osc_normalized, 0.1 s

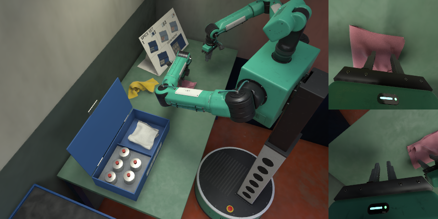R 528 -237 997, -1 0 -100, 1 100 0, 20. L 592 -46 886, 0 0 -100, 34 -94 0, 43. Base. Camera -140 946 2135, 41 -46 -78, -75 -66 -1

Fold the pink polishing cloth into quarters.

[0.000, 0.000, 0.000, 0.000, 0.000, 0.000, 0.63, -0.038, 0.056, 0.048, 0.003, 0.003, 0.000, 0.10, 0.000, 0.000, 0.000]
